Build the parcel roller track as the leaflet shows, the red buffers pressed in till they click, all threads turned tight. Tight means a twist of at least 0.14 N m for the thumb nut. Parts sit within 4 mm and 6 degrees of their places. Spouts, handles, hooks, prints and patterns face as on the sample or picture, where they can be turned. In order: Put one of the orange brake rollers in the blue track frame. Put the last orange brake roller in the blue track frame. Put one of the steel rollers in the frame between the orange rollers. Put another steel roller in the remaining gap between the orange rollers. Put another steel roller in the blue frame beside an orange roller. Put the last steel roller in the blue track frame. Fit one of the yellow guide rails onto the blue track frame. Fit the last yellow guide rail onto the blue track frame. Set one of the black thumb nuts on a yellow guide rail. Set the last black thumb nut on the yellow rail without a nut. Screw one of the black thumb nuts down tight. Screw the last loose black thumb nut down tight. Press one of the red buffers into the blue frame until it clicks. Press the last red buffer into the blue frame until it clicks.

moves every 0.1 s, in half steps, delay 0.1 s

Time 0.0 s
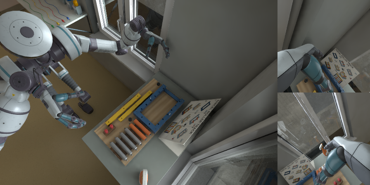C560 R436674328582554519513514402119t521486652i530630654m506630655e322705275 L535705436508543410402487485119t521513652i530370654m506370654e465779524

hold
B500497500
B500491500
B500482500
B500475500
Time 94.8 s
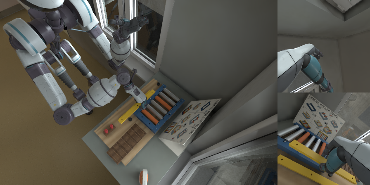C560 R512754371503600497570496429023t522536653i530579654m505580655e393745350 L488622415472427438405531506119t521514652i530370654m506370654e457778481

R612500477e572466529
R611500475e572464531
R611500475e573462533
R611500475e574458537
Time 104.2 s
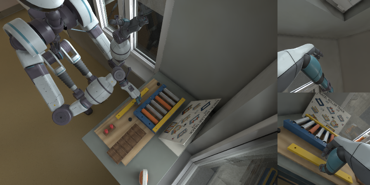C560 R497771389504600496571495430031t521532653i530584655m506584655e383753350 L488622415472427438405531506119t521514652i530370654m506370654e457778481

R499520504500498500500
R499524502e489504499
R498520500e491502496
R500512500
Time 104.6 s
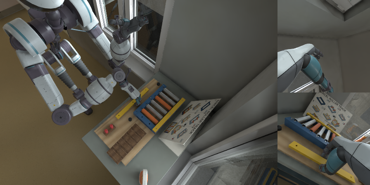C560 R497774390503600496572495431031t521532653i530584655m506584655e381754351 L488622415472427438405531506119t521514652i530370654m506370654e457778481

hold
hold
hold
Rt500504500i500497500m500495499
Rt500505500i500495500m500494499
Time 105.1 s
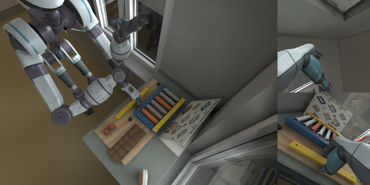C560 R497775390503600496572495431030t521533653i530583655m506583655e381754350 L488622415472427438405531506119t521514652i530370654m506370654e457778481

Rt500505500m500494500
Rt501500500i500495500m499500500
R500502500t501505499i499498499m500499499
Rt501513497i499493498m500496498
Rt502521494i499489496m501494497
Rt502521494i500488497m500493498
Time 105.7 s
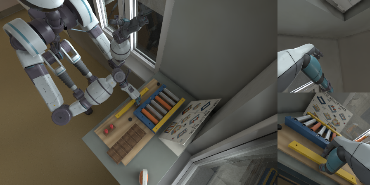C560 R497776390503600496572495431023t521536653i529579654m506580654e381754351 L488622415472427438405531506119t521514652i530370654m506370654e457778481

Rt502521494i500487496
Rt502520494m500493498
R500494500
R500480500
R502458500
R500438500
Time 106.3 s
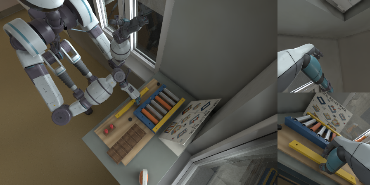C560 R497774390503600496572495431023t521536653i530579654m506580655e381753350 L488622415472427438405531506119t521514652i530370654m506370654e457778481

R506422500e531470492
R517410502e546460492
R543422505500500500500e561460503
R573458510e572468523
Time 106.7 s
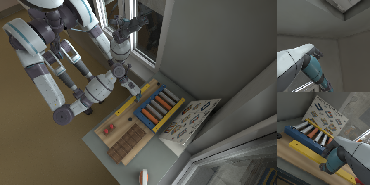C560 R498759390504600496572494431023t521536653i530579654m506580655e387748349 L488622415472427438405531506119t521514652i530370654m506370654e457778481

R598486512500502500500e577474536
R606496512e579472542
R598500510e570476540
R583500508500502498500e557478535
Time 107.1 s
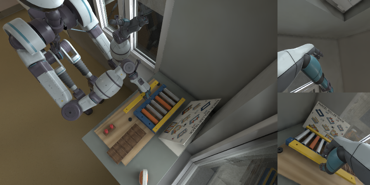C560 R518754392503600497571496430023t521536653i530579654m506580655e406741357 L488622415472427438405531506119t521514652i530370654m506370654e457778481

R561504505
R538510505
R519516503
R508516500
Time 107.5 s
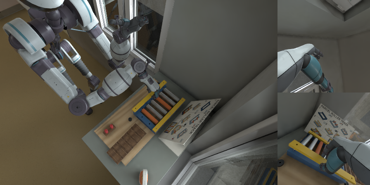C560 R529755393503600497571495429023t521536653i530579654m506580655e412738361 L488622415472427438405531506119t521514652i530370654m506370654e457778481

R502512500
R500506498
Rt501520494m501492497
hold
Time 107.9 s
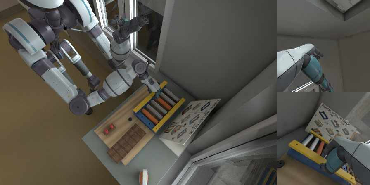C560 R530757394504600497571495429023t521536653i530579654m506580655e411739362 L488622415472427438405531506119t521514652i530370654m506370654e457778481

hold
hold
R500500500497500503500
R500502502495502503500
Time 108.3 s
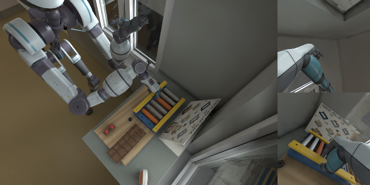C560 R530757393504600496571495429023t521536653i530579654m506580655e411739362 L488622415472427438405531506119t521514652i530370654m506370654e457778481

R503504503493502504500
R503508503495500503500
R500510502497500503500
R500512502
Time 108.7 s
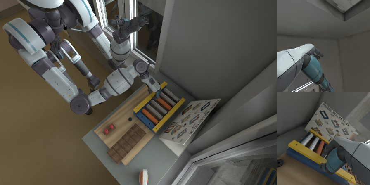C560 R530758394501600492570494429023t521536653i530579654m506580655e413739363 L488622415472427438405531506119t521514652i530370654m506370654e457778481

R500512500
R500510500
R500512500
R500512500
